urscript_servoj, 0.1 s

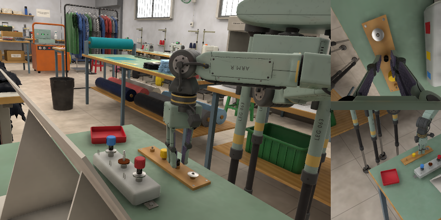R joints -47 105 83 125 74 87 -135, 591 -116 839, 0 0 -100, 83 -55 0, 24. Torso joints 579. Camera 1133 233 1143, -77 -58 -27, -61 79 7
servoj([-0.8214, 1.8266, 1.4487, 2.1887, 1.2907, 1.5212, -2.3633])
rq_move(204)
set_torso([0.579])

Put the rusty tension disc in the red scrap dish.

servoj([-0.8231, 1.8349, 1.4334, 2.1836, 1.2751, 1.5296, -2.3599])
